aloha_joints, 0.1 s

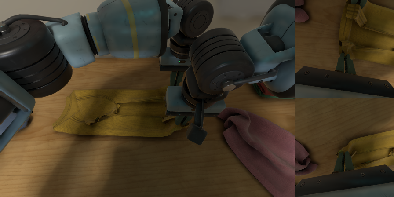R joints 144 32 -104 127 -85 74 -86, 407 -91 63, 10 5 -99, 1 100 6, 5. L joints 127 -6 -89 64 93 -93 -111, 542 -89 65, 0 1 -100, 1 100 1, 5. Torso joints 303. Base. Head 0 52. Camera 221 0 397, 62 0 -79, 0 -100 0
[2.223, -0.103, -1.548, 1.116, 1.619, -1.618, -1.930, 0.05, 2.507, 0.556, -1.821, 2.212, -1.478, 1.300, -1.504, 0.05, 0.303, 0.000, 0.000, 0.000, -0.002, 0.907]

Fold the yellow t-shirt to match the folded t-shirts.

[2.254, -0.058, -1.526, 1.156, 1.642, -1.660, -1.931, 0.06, 2.541, 0.521, -1.787, 2.176, -1.409, 1.294, -1.509, 0.06, 0.303, 0.000, 0.000, 0.000, -0.002, 0.907]
